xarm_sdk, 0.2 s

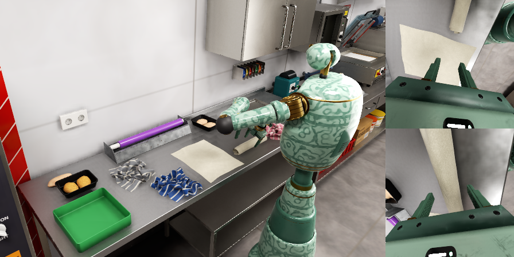R 375 23 61, 37 0 -93, -93 0 -37, 80. L 373 214 178, 17 -1 -99, -99 0 -17, 44. Base. Camera -657 1504 1105, 64 -60 -48, -67 -74 3
right.set_servo_cartesian([374.9, 22.6, 61.0, -158.4, 0.0, -90.0])
right.set_gripper_position(621)
left.set_servo_cartesian([373.5, 213.8, 177.9, -170.3, -0.4, -90.1])
left.set_gripper_position(342)
base.move(0.0, 0.0, 0.0)

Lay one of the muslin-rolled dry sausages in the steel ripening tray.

right.set_servo_cartesian([375.1, 22.4, 60.9, -158.4, 0.0, -90.0])
left.set_servo_cartesian([373.7, 213.5, 177.9, -170.3, -0.5, -90.2])
left.set_gripper_position(319)
base.move(0.1, 0.1, 0.0)
